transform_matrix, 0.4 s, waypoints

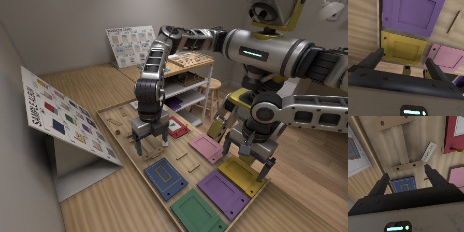R 548 -24 63, 0 0 -100, -100 -4 0, 92. L 365 204 63, 0 0 -100, 3 -100 0, 110. Base. Camera 726 324 472, -49 -64 -59, -80 60 2
right matrix: 0.042 -0.999 -0.004 0.548 -0.999 -0.042 0.001 -0.024 -0.001 0.004 -1.000 0.063; gripper: 0.092
left matrix: 1.000 0.030 0.004 0.365 0.030 -1.000 -0.002 0.204 0.004 0.002 -1.000 0.063; gripper: 0.110
base: 0.000 0.000 0.000

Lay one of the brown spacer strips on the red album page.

right matrix: 0.042 -0.999 0.000 0.548 -0.999 -0.042 0.001 -0.024 -0.001 0.000 -1.000 0.029
left matrix: 1.000 0.031 0.003 0.365 0.031 -1.000 -0.003 0.204 0.003 0.003 -1.000 0.063
